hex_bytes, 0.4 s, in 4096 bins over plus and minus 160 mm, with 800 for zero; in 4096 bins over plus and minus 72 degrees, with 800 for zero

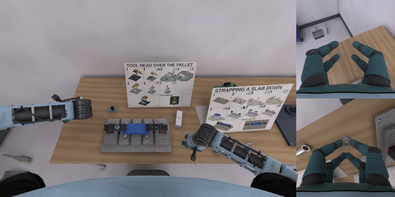R 226 711 170, 3 100 9, -92 0 38, 12, tips 19 -12 130, 19 16 130, -19 6 130, -19 -4 131. L -390 559 292, -69 65 32, 42 0 91, 30, tips 18 23 131, 19 -23 131, -19 -23 131, -19 23 131. Base. Head 0 57. Camera 1588, 0 84 54, 100 0 0

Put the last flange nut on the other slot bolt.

7DAB0F64F7DF6D559FFFF8008008008008008008008008008008008008017FF804800800800BB3800800800800800800800800800800800800800800800800800
